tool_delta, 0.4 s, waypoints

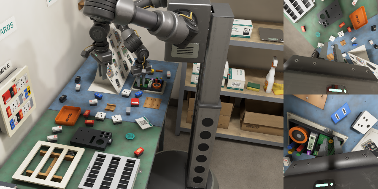R 9 1004 1582, 0 100 0, -92 0 -40, 19. L -161 721 1205, 0 100 0, -54 0 84, 20. Base. Camera 1045, 1 56 83, 100 -2 0

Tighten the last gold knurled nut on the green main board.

R500499500500500433481 L500500500 B500500500
